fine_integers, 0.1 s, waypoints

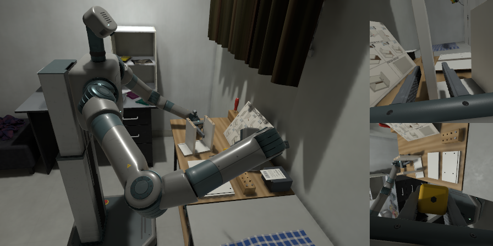R 568 -408 394, 0 72 -69, -15 -69 -71, 42. L 640 195 88, 22 -98 0, -98 -22 0, 50. Base. Camera 263 -1051 909, 15 86 -50, 99 -15 4
56844,-40788,39417,-23323,1716,698,4177,64022,19458,8834,13716,-10930,13700,4976,0,0,0

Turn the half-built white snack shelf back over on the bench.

56786,-40868,39561,-23316,1716,703,3182,62479,26396,11668,13722,-10911,13678,4977,-1,-49,-6
